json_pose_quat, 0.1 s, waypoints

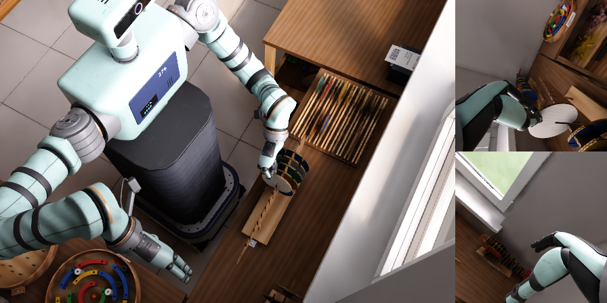R 430 -333 1279, 0 0 -100, 100 0 0, 81, tips 13 -10 103, 18 89 104, 3 90 105. L 447 25 983, 34 -5 -94, -10 99 -9, 0, tips 13 -32 104, 14 -45 106, 6 -37 59. Base. Camera 649 -350 2091, -28 30 -91, 81 58 -7
{"right": {"position": [0.430, -0.333, 1.279], "rotation": [0.001, 0.707, 0.707, 0.000], "gripper": 0.081, "thumb": [0.013, -0.010, 0.103], "index": [0.018, 0.089, 0.104], "middle": [0.003, 0.090, 0.105]}, "left": {"position": [0.447, 0.025, 0.983], "rotation": [0.171, -0.055, 0.983, -0.034], "gripper": 0.000, "thumb": [0.013, -0.032, 0.104], "index": [0.014, -0.045, 0.106], "middle": [0.006, -0.037, 0.059]}, "base": [0.000, 0.000, 0.000]}

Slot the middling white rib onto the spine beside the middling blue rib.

{"right": {"position": [0.431, -0.332, 1.279], "rotation": [0.000, 0.707, 0.707, 0.000]}, "left": {"position": [0.447, 0.026, 0.959], "thumb": [0.013, -0.036, 0.103], "index": [0.015, -0.041, 0.105]}, "base": [0.001, -0.001, 0.000]}
